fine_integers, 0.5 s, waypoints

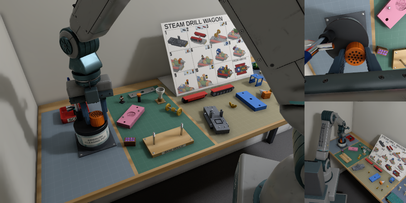R 568 -96 898, 0 -1 -100, -75 -66 0, 39. Base. Camera 233 294 1267, 32 -77 -55, -93 -36 -3
56797,-9553,89819,28579,-12913,105,3869,0,0,0

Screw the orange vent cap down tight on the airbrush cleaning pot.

56802,-9545,89805,28860,-12489,120,5368,14,-1,-2
